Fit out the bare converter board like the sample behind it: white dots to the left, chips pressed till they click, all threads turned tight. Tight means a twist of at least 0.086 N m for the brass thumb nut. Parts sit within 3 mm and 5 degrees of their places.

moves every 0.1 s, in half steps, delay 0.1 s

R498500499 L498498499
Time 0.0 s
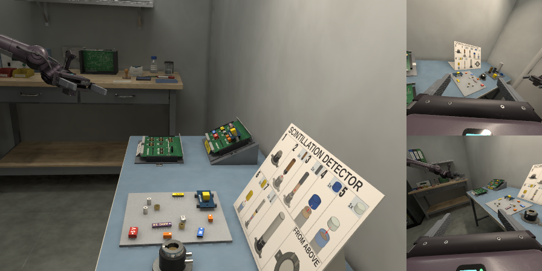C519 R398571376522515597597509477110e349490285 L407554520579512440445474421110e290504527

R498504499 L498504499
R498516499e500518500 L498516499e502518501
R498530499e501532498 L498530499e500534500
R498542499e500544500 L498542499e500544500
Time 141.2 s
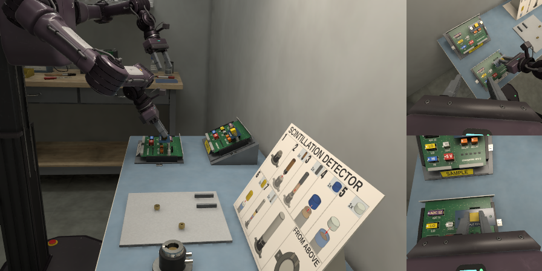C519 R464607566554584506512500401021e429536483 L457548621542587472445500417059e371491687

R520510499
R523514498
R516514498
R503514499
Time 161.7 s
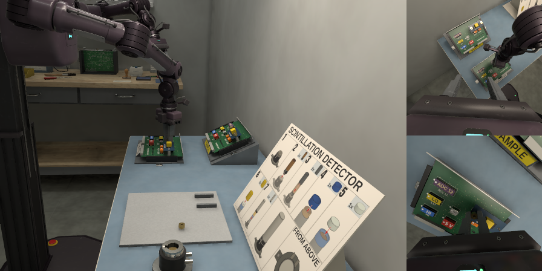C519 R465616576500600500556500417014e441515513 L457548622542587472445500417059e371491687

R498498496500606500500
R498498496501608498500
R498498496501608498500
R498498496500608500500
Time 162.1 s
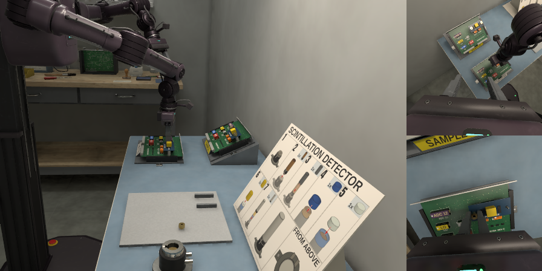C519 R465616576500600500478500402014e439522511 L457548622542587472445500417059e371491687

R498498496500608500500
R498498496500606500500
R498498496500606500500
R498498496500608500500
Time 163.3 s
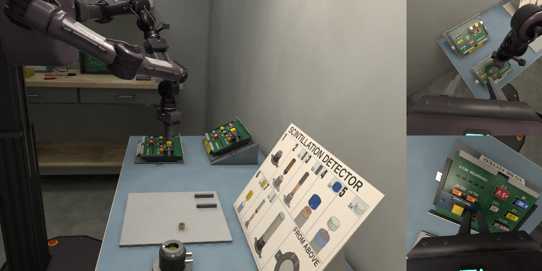C519 R465616576500600500457500590014e436529510 L457548621542587472445500417059e371491687

R498498496500606500500
R498498496500600500500e491512506
R498498496500562500500
hold
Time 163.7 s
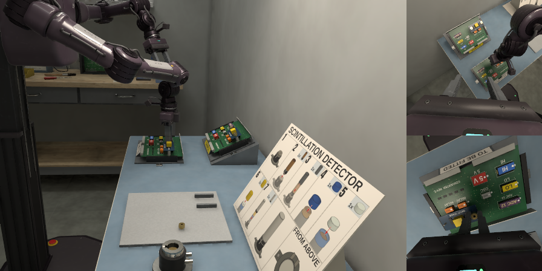C519 R465616576500600500530500596014e434532510 L457547622542587472445500417059e371491687

hold
R498498496500500500500
hold
R498498496500498500510
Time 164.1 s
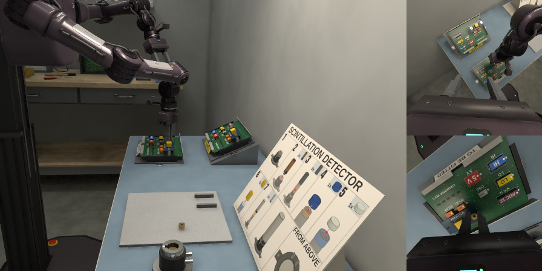C519 R465616576500600500534500594014e434532510 L457548621542587472445500417059e371491687

R498498496498498499507
R498500496498490499500
R498500496500452500500
R498498499500412500500
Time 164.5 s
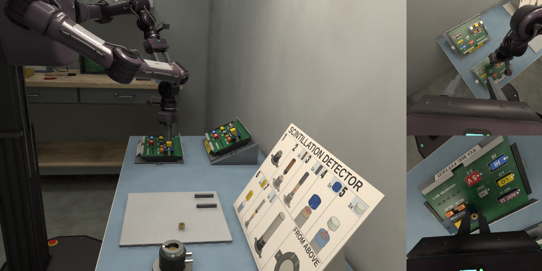C519 R465617575500600499526501596022e434531510 L457548621542587472444500417059e371491687

R497496501500394500500
R497498501500392500500
R498498499500394500500
R497498498500394500500e512472503
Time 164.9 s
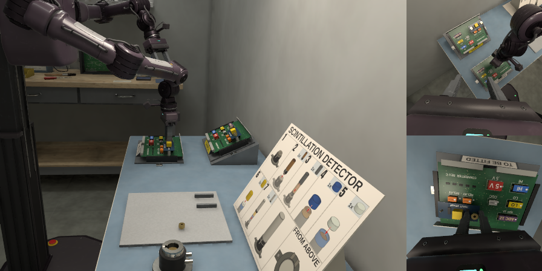C519 R465616575500600499450501587021e437527511 L457548621542587472445500417059e371491687

R497498498502392501500
R499498497500392500500
R498498499500394500500
R497498498500394500500
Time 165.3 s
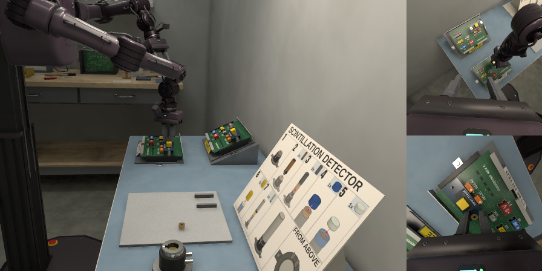C519 R465616575500600500403500522021e439522511 L457548621542587472445500417059e371491687

R497498498500392500500
R498498499500394500500e509468516
R498498499500394500500
R499496497500392500500
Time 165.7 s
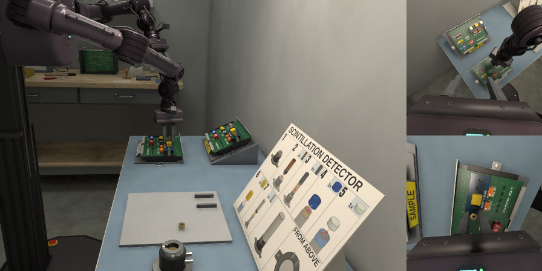C519 R465616576500600500417500444021e441515513 L457548621542587472445500417059e371491687

R497498498500392500500
R498498496500394500500
R498498496500394500500
R498498499500394500500e501468520
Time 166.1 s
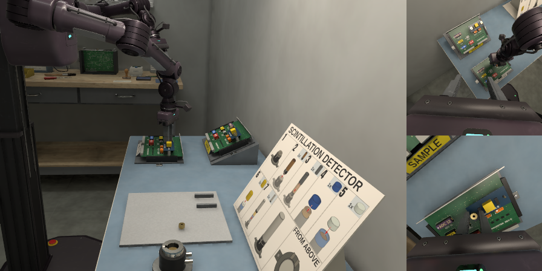C519 R465616575500600499484499401021e442509515 L457548621542587472445500417059e371491687

R498498499500394500500
R498498499500394500500
R497498498502392501500
R498498496502392501500
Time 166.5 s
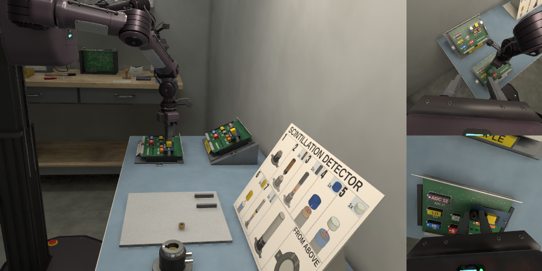C519 R465616576500600499561500421021e443502519 L457548621542587472445500417059e371491687

R499498497500394500500e497488512
R498498499500394500500e497500505
R498498496500394500500e499504502
R498498496500392500500e499504502
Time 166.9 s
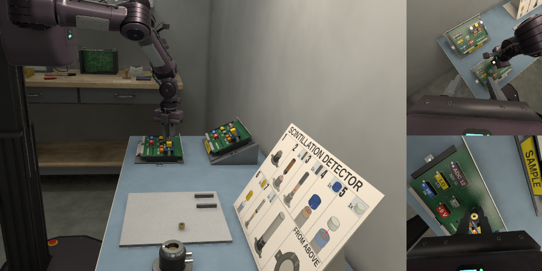C519 R465616575500600500600500491021e443500521 L457548621542587472445500417059e371491687

R498500499500392500500e498506503
R498498499500402500488e498504503
R498498499500440500500
R497498498500488500500
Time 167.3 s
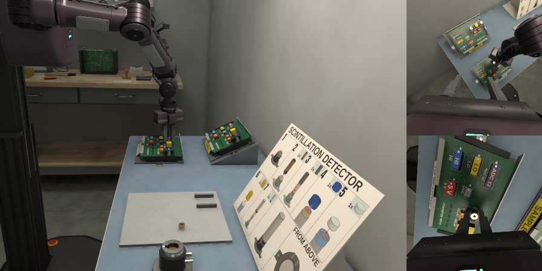C519 R465616575500600500579500561021e443500521 L457547621542587472444500417059e371491687

R497498498500544500500
R498498496502588501500
R498498496501604498500
R498498496500606500500
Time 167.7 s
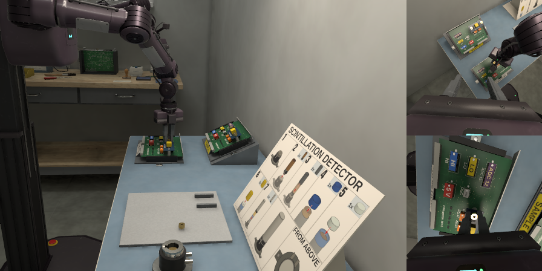C519 R465616576500600500597500524014e443505518 L457548622542587472445500417059e371491687

R498498496500608500500
R498498496500608500500
R498498496500608500500
R498498496500608500500
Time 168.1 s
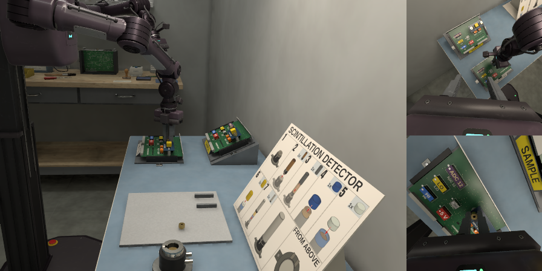C519 R465616576500600500584500445014e442512514 L457548622542587472445500417059e371491687

R496498495500606500500
R496498495500606500500
R496498495500608500500
R495498497500608500500
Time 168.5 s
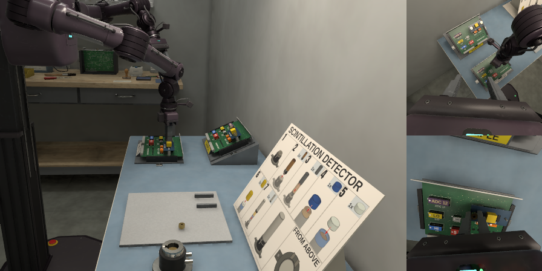C519 R465616576500600500517500401014e440519512 L457548622542587472445500417059e371491687

R497498498500608500500
R497498498500606500500
R497498498500606500500
R497498498500608500500
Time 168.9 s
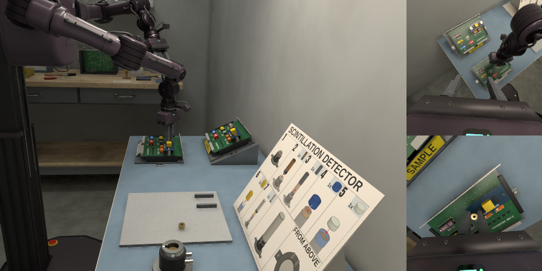C519 R465616576500600500439500420014e438525511 L457548621542587472444500417059e371491687

R497498498501608498500
R497498498501606498500
R497498498502606501500e492514504
R497498498502608501500e498504503
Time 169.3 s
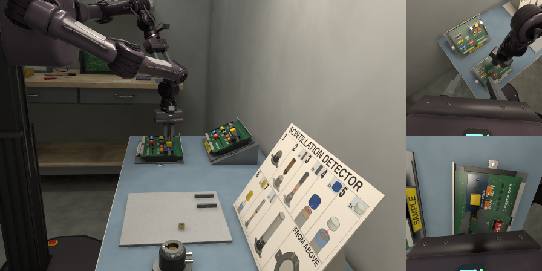C519 R465616576500600500400500490014e436529510 L457548621542587472445500417059e371491687

R497498498500608500500e499498504
R498498496500608500500e499500504
R498498496500608500500e499500504
R498498496500606500500e498502506
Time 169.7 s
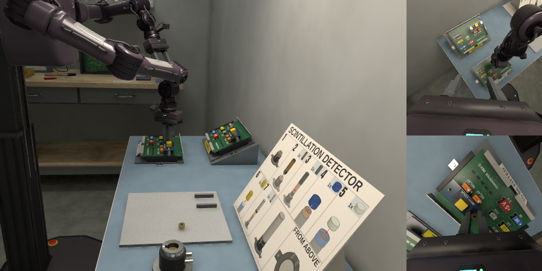C519 R465616576500600500425500567014e436530510 L457548621542587472445500417059e371492687

R498498496500606500500e499498504
R498498496500608500500
R498498496500608500500
R498498496500600500500e492512504
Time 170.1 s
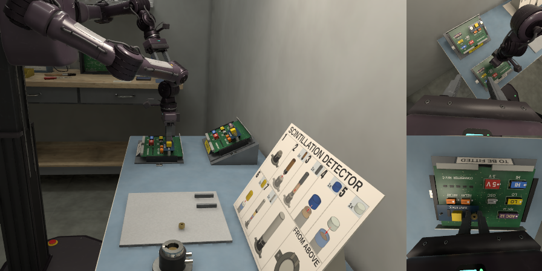C519 R465616576500600500498500600014e434532510 L457548622542587472445500417059e371491687

R498498496500562500500
R498498496500522500500
hold
hold
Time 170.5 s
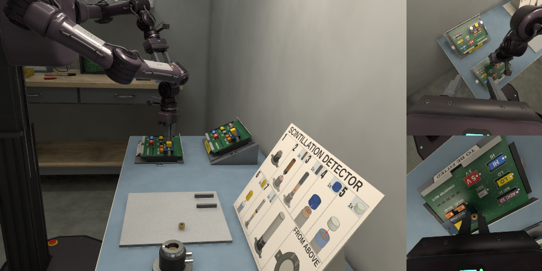C519 R465616576500600500536500593014e434533510 L457548621542587472445500417059e371492687

R498498496500498500510
R498498496500488500507
R498498496500450500500
R498498496500412500500
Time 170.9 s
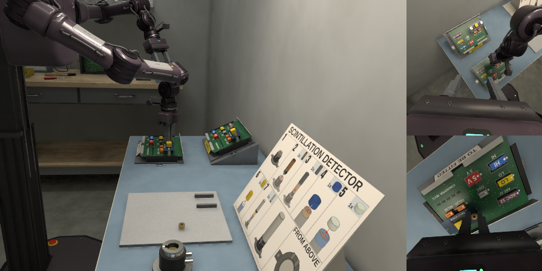C519 R465617576500600500520500598021e434532510 L457548621542587472445500417059e371492687

R499498497501394498500
R498498499501392498500
R498498499500392500500
R497498498500392500500e513470509
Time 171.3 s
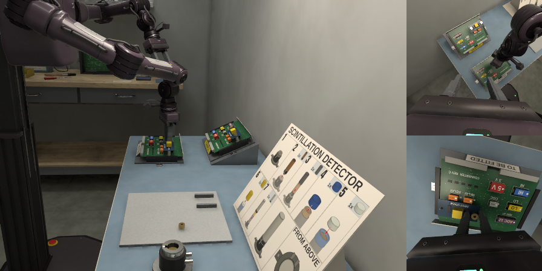C519 R465617575500600500443500582021e437528510 L457548621542587472444500417059e371492687

R498498499500394500500
R499498497500394500500
R497498498500392500500
R497498498500392500500
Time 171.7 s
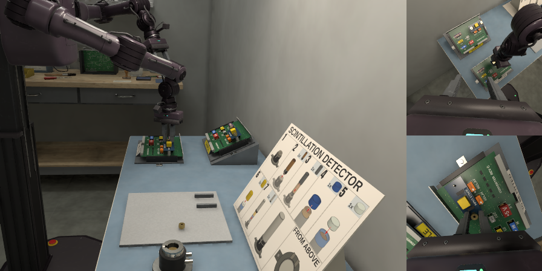C519 R465617575500600500401500514021e439522511 L457548621542587472445500417059e371491687

R498498499500392500500
R498498499501392498500
R498498496501394498500e509470511
R498498496500394500500
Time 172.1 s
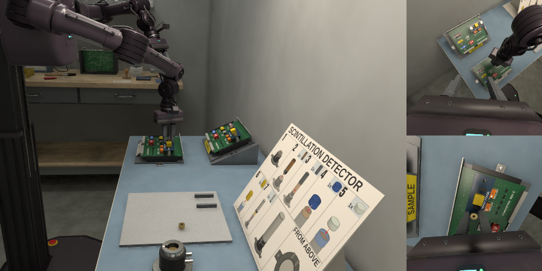C519 R465617575500600500423500437021e441516512 L457548621542587472445500417059e371491687

R498496499500392500500
R498498499500392500500
R498498496500392500500
R497498498500394500500
